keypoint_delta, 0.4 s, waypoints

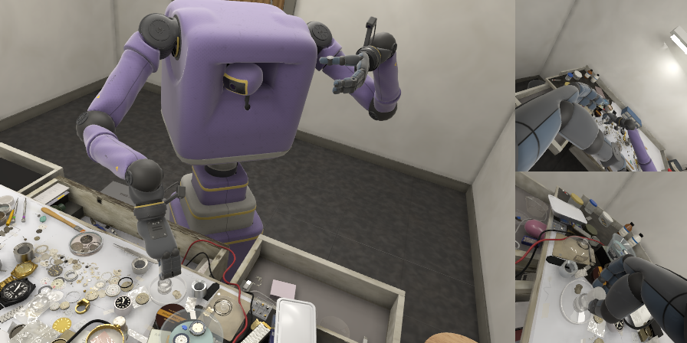R -103 652 562, -1 100 -6, 49 -4 -87, 17, tips 17 22 105, 26 54 106, 7 54 106. L 219 294 890, -96 21 -21, -26 -26 93, 83, tips 17 11 104, 26 -92 107, 7 -92 107. Camera 720, 8 56 83, 99 -14 0

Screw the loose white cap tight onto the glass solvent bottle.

R502504513503498466489496492t503524491i500485493m500492497 L500500500500500500500499500
